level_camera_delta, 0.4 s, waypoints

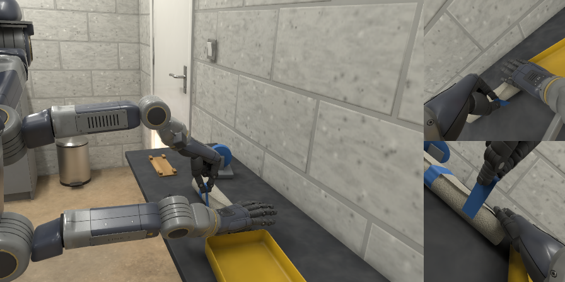R 94 491 710, 38 88 28, 72 -47 52, 29, tips 56 104 74, 27 143 97, 4 153 102, -18 145 97, -39 118 91. L 4 381 757, 7 100 3, -92 7 -38, 0, tips 14 -40 125, 16 -52 126, 6 -44 66, -10 -41 59, -21 -40 54. Base. Camera 483, 1 32 95, 100 -5 0

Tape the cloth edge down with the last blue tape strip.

R501502500500500500501t500500501i500500500m500500500l499505494 L502502500t501491497i501508497m500500500r500500500l500500500 B500500500
